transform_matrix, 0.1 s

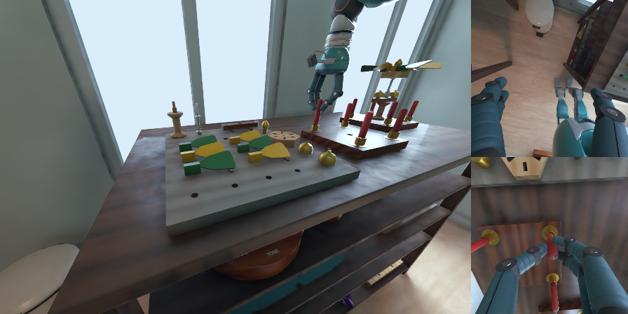R 439 -562 108, 4 1 -100, 97 -23 4, 3, tips 0 -10 145, 12 12 146, -12 9 146. L 472 243 299, 0 0 -100, 0 -100 0, 126, tips 0 75 145, 12 -74 147, -12 -74 147. Base. Head -35 25. Camera 175 -53 170, 74 -52 -42, -57 -82 0
right matrix: 0.226 0.973 0.043 0.439 0.974 -0.226 0.006 -0.562 0.016 0.040 -0.999 0.108; gripper: 0.003; thumb: 0.000 -0.010 0.145; index: 0.012 0.012 0.146; middle: -0.012 0.009 0.146
left matrix: 1.000 0.001 -0.004 0.472 0.001 -1.000 -0.001 0.243 -0.004 0.001 -1.000 0.299; gripper: 0.126; thumb: 0.000 0.075 0.145; index: 0.012 -0.074 0.147; middle: -0.012 -0.074 0.147
base: 0.000 0.000 0.000
head: -0.611 0.437

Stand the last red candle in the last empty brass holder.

right matrix: 0.226 0.973 0.042 0.440 0.974 -0.226 0.006 -0.562 0.016 0.040 -0.999 0.103; gripper: 0.000; thumb: 0.000 -0.001 0.141; index: 0.012 0.004 0.143; middle: -0.012 0.002 0.143
head: -0.609 0.437
